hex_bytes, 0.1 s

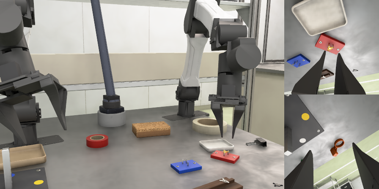R -185 164 495, 34 89 -30, 94 -31 15, 75. L 218 224 666, -7 96 -26, 94 -2 -34, 22. Camera 283, 0 18 98, 100 0 0

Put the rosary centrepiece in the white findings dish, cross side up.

8008008008008008000007FD80080E800800800B33
